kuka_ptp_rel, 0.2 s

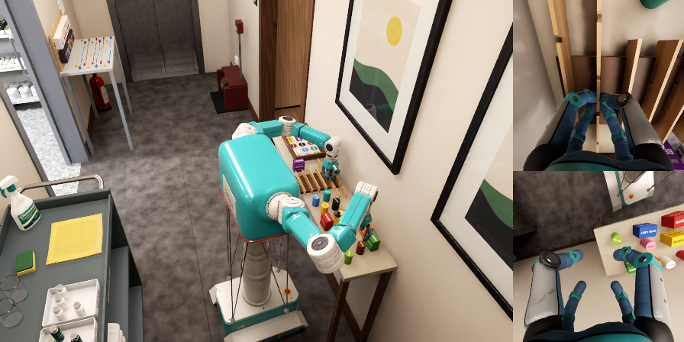R joints 82 116 -59 133 120 -95 15, 263 -411 1130, 0 -1 -100, 91 41 0, 59, tips 0 -36 123, 36 0 123, 0 36 123, -36 0 123. L joints 66 38 -62 93 -106 92 -77, 475 148 898, 0 -1 -100, -78 -63 1, 2, tips 0 7 122, 8 0 122, 0 -8 122, -8 0 122. Torso joints 461. Base. Camera -431 -1200 2276, 26 72 -65, 94 -35 -1

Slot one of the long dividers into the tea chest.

R: PTP_REL {A1 0.02, A2 -0.02, A3 0.03, A4 0.03, A5 0.02, A6 -0.02, A7 0.06}
R: GRIP(59.9)
L: PTP_REL {A1 -0.27, A2 0.45, A3 0.01, A4 1.02, A5 0.01, A6 0.04, A7 0.51}
L: GRIP(0.0)
